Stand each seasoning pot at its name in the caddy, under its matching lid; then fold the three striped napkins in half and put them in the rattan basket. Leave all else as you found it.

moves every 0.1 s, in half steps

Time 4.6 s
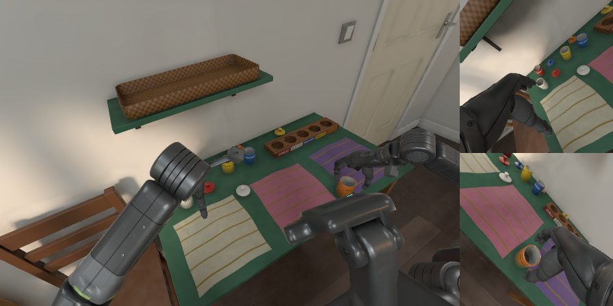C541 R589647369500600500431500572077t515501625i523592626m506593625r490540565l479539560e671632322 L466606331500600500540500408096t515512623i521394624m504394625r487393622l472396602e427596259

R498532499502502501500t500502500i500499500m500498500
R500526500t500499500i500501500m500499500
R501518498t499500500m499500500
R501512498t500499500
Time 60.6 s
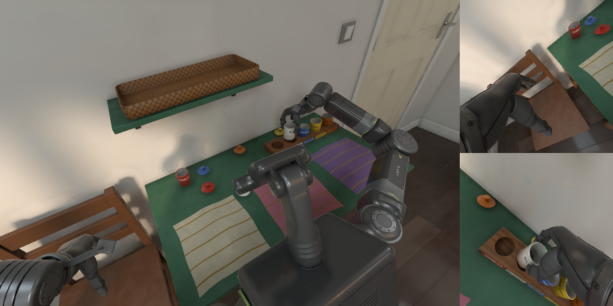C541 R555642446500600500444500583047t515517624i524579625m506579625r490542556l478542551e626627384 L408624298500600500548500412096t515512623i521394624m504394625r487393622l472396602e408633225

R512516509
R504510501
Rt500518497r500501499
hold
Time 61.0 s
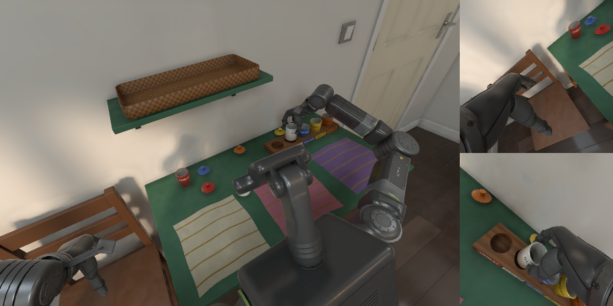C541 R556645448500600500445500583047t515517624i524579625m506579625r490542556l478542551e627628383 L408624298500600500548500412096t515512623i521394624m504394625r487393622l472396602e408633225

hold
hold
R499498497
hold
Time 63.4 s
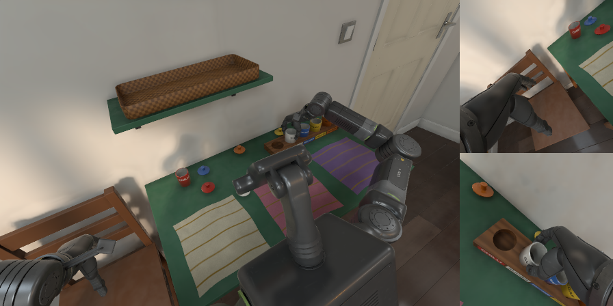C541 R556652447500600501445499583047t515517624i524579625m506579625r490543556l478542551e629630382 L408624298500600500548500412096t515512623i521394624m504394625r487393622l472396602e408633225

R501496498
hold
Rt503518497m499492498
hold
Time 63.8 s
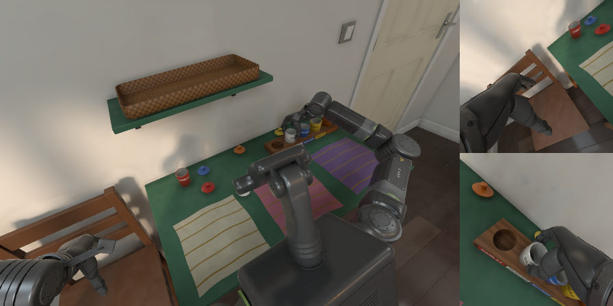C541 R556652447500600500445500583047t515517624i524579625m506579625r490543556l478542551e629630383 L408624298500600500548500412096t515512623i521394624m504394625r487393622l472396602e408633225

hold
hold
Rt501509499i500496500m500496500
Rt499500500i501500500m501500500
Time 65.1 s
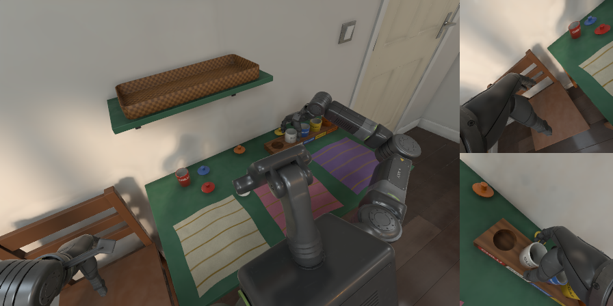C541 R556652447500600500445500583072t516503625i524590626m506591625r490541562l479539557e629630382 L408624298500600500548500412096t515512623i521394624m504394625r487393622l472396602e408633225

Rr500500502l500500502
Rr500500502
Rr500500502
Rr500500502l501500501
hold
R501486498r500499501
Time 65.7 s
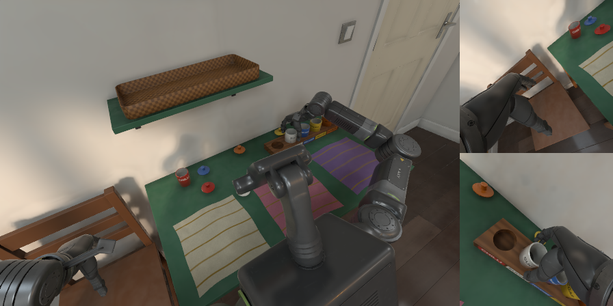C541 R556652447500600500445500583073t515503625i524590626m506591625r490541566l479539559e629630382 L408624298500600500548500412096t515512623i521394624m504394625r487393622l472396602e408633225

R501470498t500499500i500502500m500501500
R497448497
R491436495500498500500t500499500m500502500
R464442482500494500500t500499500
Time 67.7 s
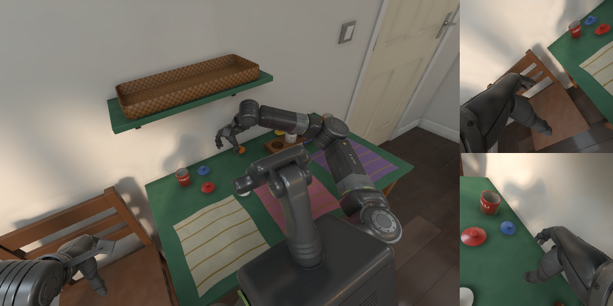C541 R480640414501600500422501563077t515500625i524593626m506593625r490540566l479539559e576618398 L408624298500600500548500412096t515512623i521394624m504394625r487393622l472396602e408633225

R410500457502490501500e418488490
R409498458501490503500
R409502458499488502500
R411502459499490502500
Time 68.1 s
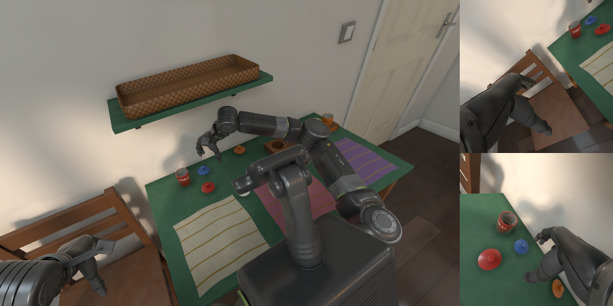C541 R464641407500600500419501558077t515500625i524593626m506593625r490540566l479539559e559616396 L408624298500600500548500412096t515512623i521394624m504394625r487393622l472396602e408633225

R411502459502490501500
R410502461502490501500e415492465
R411504464
R421506472499496502500
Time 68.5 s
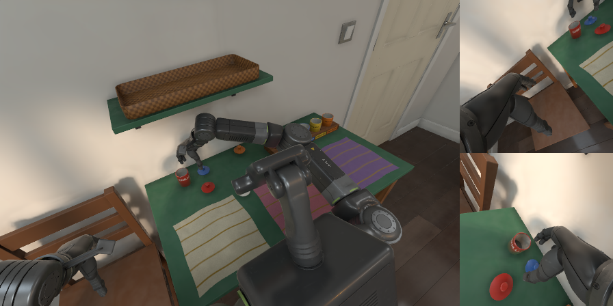C541 R443642398501600500415501553077t515500625i524593626m506593625r490540566l479539559e542615389 L408624298500600500548500412096t515512623i521394624m504394625r487393622l472396602e408633225

R437508480e437498463
R455508489e456494470
R471502491e473488477
R487500495
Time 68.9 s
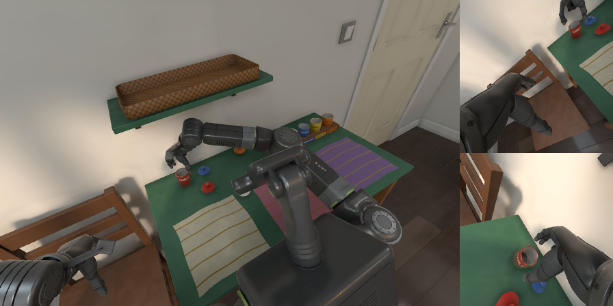C541 R434644396500600499415501552077t515500625i524593626m506593625r490540566l479539559e532614383 L408624298500600500548500412096t515512623i521394624m504394625r487393622l472396602e408633226

hold
hold
R503498499502500501500
R503498499
R503502499t500501500m500499500
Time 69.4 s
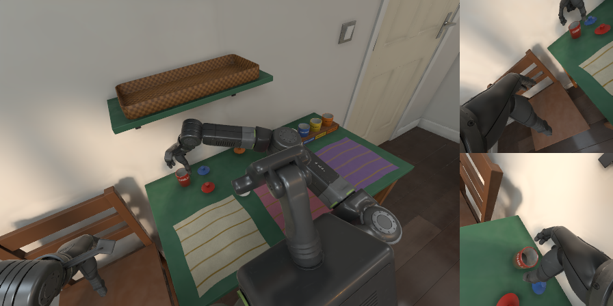C541 R433644396500600500415500552077t515500625i524593626m506593625r490540566l479539559e532613382 L408624298500600500548500412096t515512623i521394624m504394625r487393622l472396602e408633226

R504506500t501506501i500498500m500497500r500500498l500500499
R504518500t500503500m500498500r500501500l500499500
R504528500t500503500m500498500r500501500l500499500
R504534500t500498499r500500501l500500501
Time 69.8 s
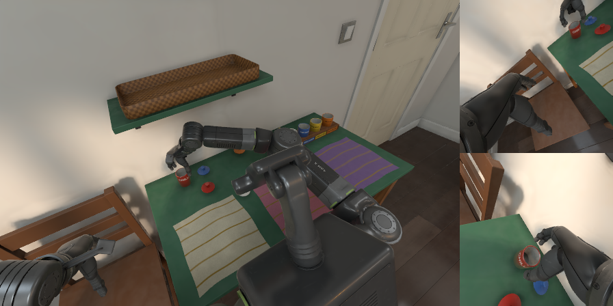C541 R434648396500600500415500552071t515504625i524591626m506590625r490541566l479539559e533615383 L408624298500600500548500412096t515512623i521394624m504394625r487393622l472396602e408633225

R504534501t500499500
R503526499t500505500i500497500m500496500r500500499l500501499
R503520499t500502500m500499500r499500500l501500500
R503510499t500505500i500499500m500497500r500500499l500500499
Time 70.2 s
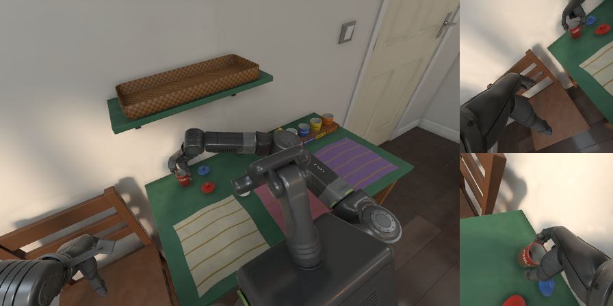C541 R434654396500600500415500552067t515507625i524589626m506587625r490540566l479539559e533618385 L408624298500600500548500412096t515512623i521394624m504394625r487393622l472396602e408633225

Rt500499500i500499500m500501500r500500501l500500501
hold
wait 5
R504496500
hold
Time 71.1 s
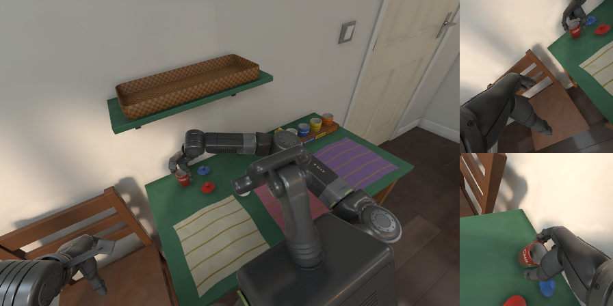C541 R434655396500600500415500552067t515506625i524588626m506588625r490540567l479539560e533619385 L408624298500600500548500412096t515512623i521394624m504394625r487393622l472396602e408633225

hold
hold
Rt500503500i500496500m500495500
hold
Ri500496500m500495500
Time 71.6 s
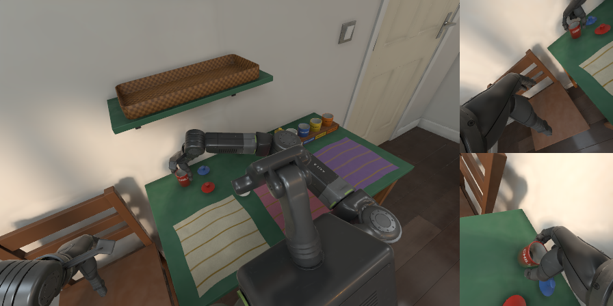C541 R434654397500600500415500552062t515508625i524585626m506585625r490540567l479539560e534619385 L408624298500600500548500412096t515512623i521394624m504394625r487393622l472396602e408633225

Rt500503500i500496500m500495500
Ri500496500m500495500
Rt500503500i500495500m501495500
Rt500503500i500501500m501501500
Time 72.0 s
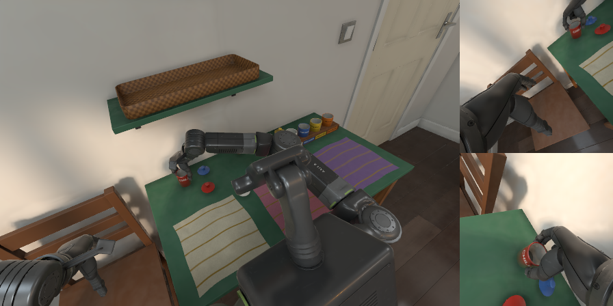C541 R434654397500600500415500552053t515511625i524580626m506579626r490540567l479539560e534619385 L408624298500600500548500412096t515512623i521394624m504394625r487393622l472396602e408633225

Rt500504500m500502500
Rt500504500
Rt500504500
Rt500505500
Rt500500499
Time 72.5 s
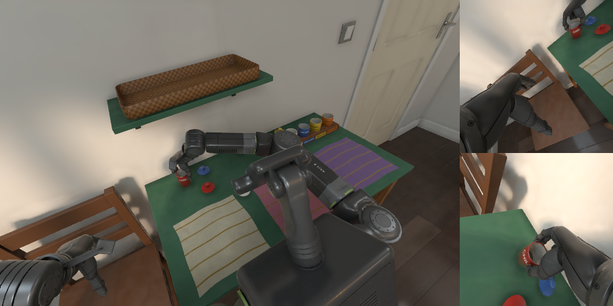C541 R434654396500600500415500552051t515516625i524583626m506581626r490540567l479539560e534619385 L408624298500600500548500412096t515512623i521394624m504394625r487393622l472396602e408633225

Rt500504499i500498499m500497499r500500499l500500499
R503498499t501511498i499494499m500494498r500500497l500500497
Rt501517497i499492499m500491498l501500497
Rr500500497l501501497
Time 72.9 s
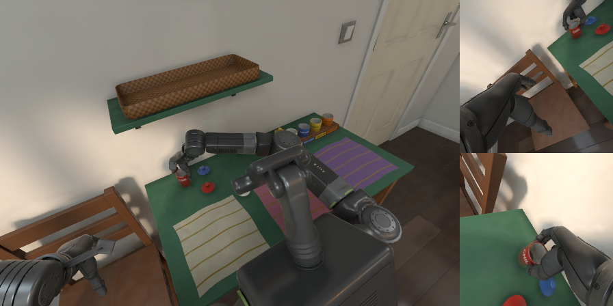C541 R434655396500600500415500552048t515518624i523581625m506580625r490540564l479539558e534619385 L408624298500600500548500412096t515512623i521394624m504394625r487393622l472396602e408633225

Rt501517498i500491500m500491499r500500497l501501497
Rr500500497
Rt501517497r500500497l500500498
Ri499492499m500491498r500500497l500500498
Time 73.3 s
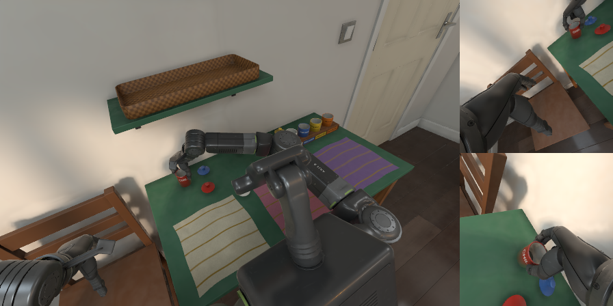C541 R434654396500600500415500552047t515518625i524580626m506579625r490540560l479540554e534619385 L408624298500600500548500412096t515512623i521394624m504394625r487393622l472396602e408633225

hold
R503496499r500501497l500501498
R503486499
R503472497
R505452498r499501499l500501499
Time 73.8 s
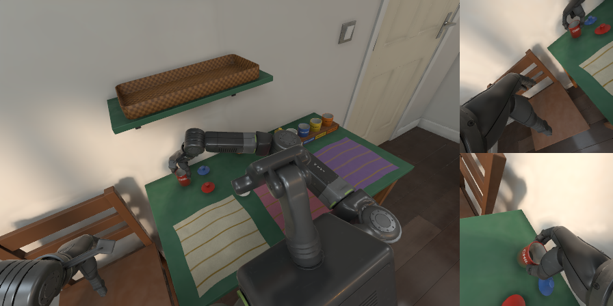C541 R434652396500600500415500552047t515518624i524580625m506579625r490541557l478541552e533618385 L408624298500600500548500412096t515512623i521394624m504394625r487393622l472396602e408633225

R511438500e502460488
R533442508502504501500e521460502
R559454520502506501500e549468519
R577474529499508502500
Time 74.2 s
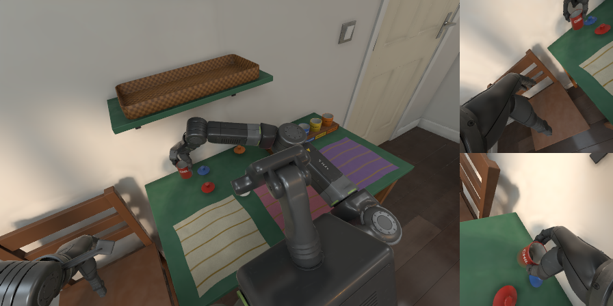C541 R438643397500600501415500553047t515518624i524580625m506579625r490542556l478542551e538611386 L408624298500600500548500412096t515512623i521394624m504394625r487393622l472396602e408633226

R583488534497508501500
R586496533498508499500
R587498531500508500500r500501499
R587496531500508500500
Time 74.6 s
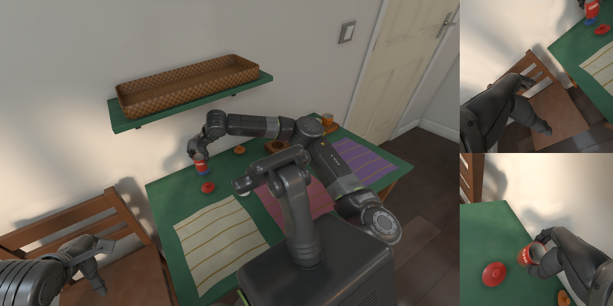C541 R454641404499600500418499558047t515518624i524580625m506579625r490542556l478542551e554611393 L408624298500600500548500412096t515512623i521394624m504394625r487393622l472396602e408633226

R588496534500508500500e574502520
R587498536499508497500e576500514
R586498533501508498500
R586498533500508500500
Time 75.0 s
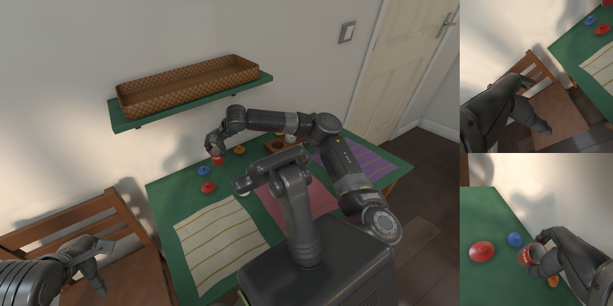C541 R473641412500600501422499563047t515518624i524580625m506579625r490543556l478542551e570612396 L408624298500600500548500412096t515512623i521394624m504394625r487393622l472396602e408633226

R586496533500508500500
R586496533498508499500
R584498532498508499500e569510499
R586498533500508500500e571506495
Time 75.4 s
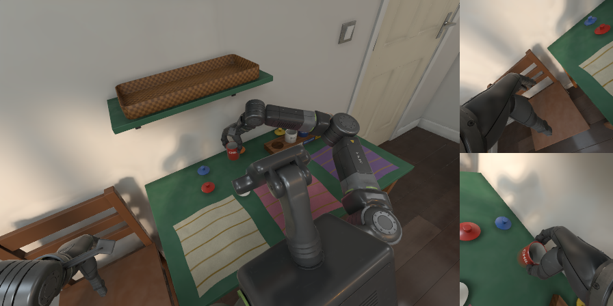C541 R490641419499600500426499567047t515518624i524580625m506579625r490543556l478542551e585614397 L408624298500600500548500412096t515512623i521394624m504394625r487393622l472396602e408633225

R586496533500508500500e569510492
R586498533501508498500e566514491
R584496532500508500500e560512489
R584498532500508500500e561510485
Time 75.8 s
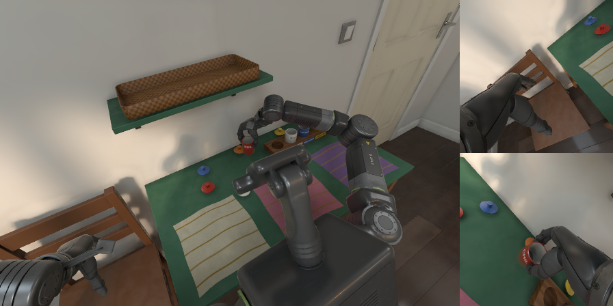C541 R507641425499600501430499571047t515518624i524580625m506579625r490543556l478542551e599616395 L408624298500600500548500412096t515512623i521394624m504394625r487393622l472396602e408633225

R585498535500508500500
R586496533500508500500
R584498532498508499500
R584498532499508497500
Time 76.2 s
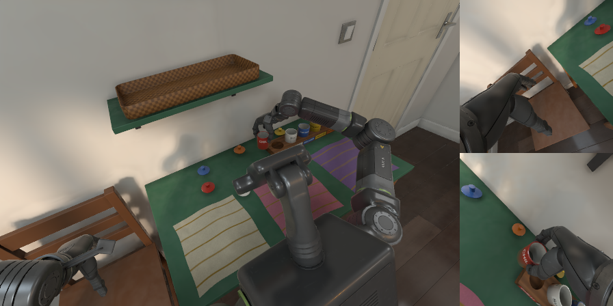C541 R524641432499600500434499575047t515518624i524580625m506579625r490543556l478542551e611619391 L408624298500600500548500412096t515512623i521394624m504394625r487393622l472396602e408633225

R580498531501506498500
R569502527500506500500
R554510521
R532518512500504500500
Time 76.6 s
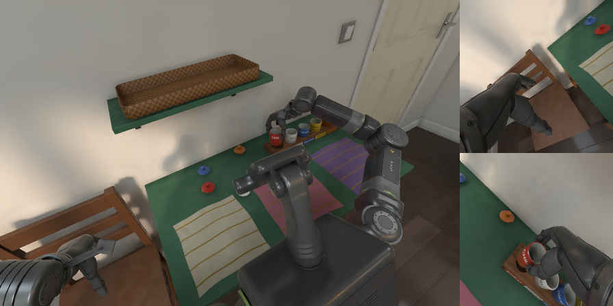C541 R538642438500600500437500578047t515518624i524580625m506579625r490543556l478542551e620622388 L408624298500600500548500412096t515512623i521394624m504394625r487393622l472396602e408633225

R514518503
R503510499
hold
hold
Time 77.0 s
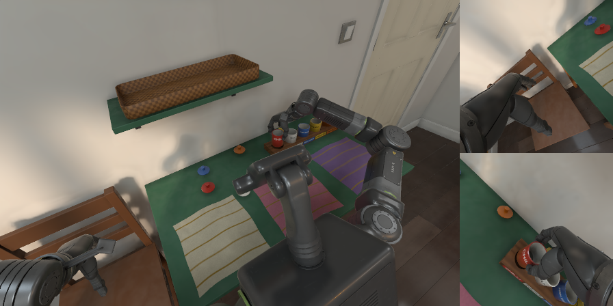C541 R539645439500600500438500578047t515518624i524580625m506579625r490543556l478542551e621624387 L408624298500600500548500412096t515512623i521394624m504394625r487393622l472396602e408633225

R501498498
hold
R501500498
R503504499e503494497
R503508499e503496497
R503508499
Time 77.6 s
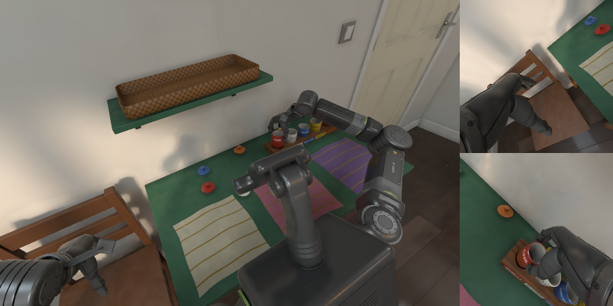C541 R539646439500600500438500579047t515518624i524580625m506579625r490543556l478542551e622623386 L408624298500600500548500412096t515512623i521394624m504394625r487393622l472396602e408633225

R503510499t500517496
R503510499
R501508498
R501508498
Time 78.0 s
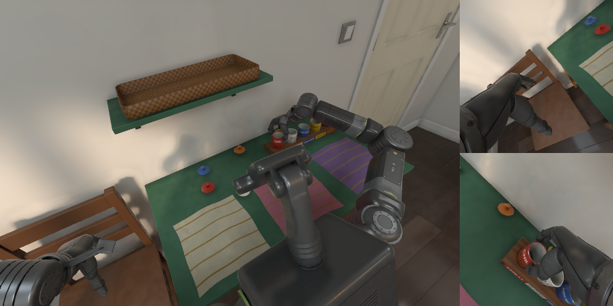C541 R539649439500600500438500579047t515518624i524580625m506579625r490543556l478542551e622624386 L408624298500600500548500412096t515512623i521394624m504394625r487393622l472396602e408633225

R501508498
R503510499
R503510499
R501510498
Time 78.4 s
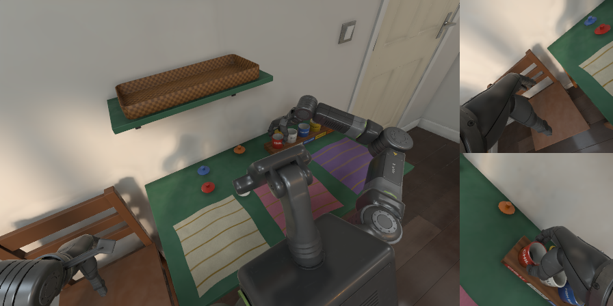C541 R539651439500600500438500579047t515518624i524580625m506579625r490543556l478542551e623625386 L408624298500600500548500412096t515512623i521394624m504394625r487393622l472396602e408633225

R501510498
R501508498
R501508498
R501496498
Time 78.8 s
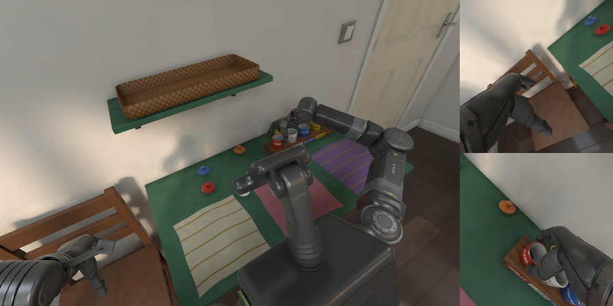C541 R539652439499600501438499579047t514518624i524580625m506579625r490543556l478542551e623626386 L408624298500600500548500412096t515512623i521394624m504394625r487393622l472396602e408633225

hold
hold
hold
R503498499
hold
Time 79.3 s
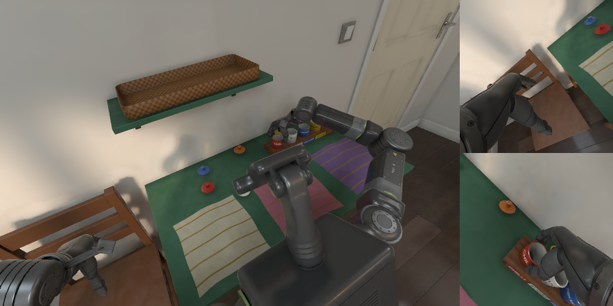C541 R539652439500600500438500579047t514518624i524580625m506579625r490543556l478542551e623626386 L408624298500600500548500412096t515512623i521394624m504394625r487393622l472396602e408633225

Rt501509499i499496500m500496500
Rt500501500i499500500m500499500
Rt500499500i500501500m500501500
Rt500499500i500501500m500502500
Rt500498500i500502500m500502500
Rt500498500i500503500m500503500
